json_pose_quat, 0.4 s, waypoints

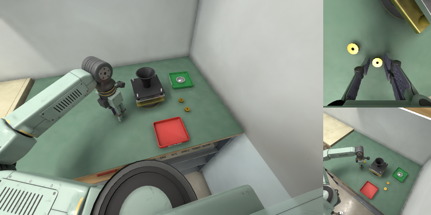R 625 84 20, 0 0 -100, -70 -72 0, 38. Base. Head -15 52. Camera 229 -20 519, 60 -16 -79, -26 -96 0
{"arm": {"position": [0.625, 0.084, 0.020], "rotation": [0.001, 0.926, -0.377, 0.001], "gripper": 0.038}, "base": [0.000, 0.000, 0.000], "head": [-0.266, 0.905]}

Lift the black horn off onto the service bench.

{"arm": {"position": [0.625, 0.084, 0.040], "rotation": [0.002, 0.927, -0.374, -0.002], "gripper": 0.051}}
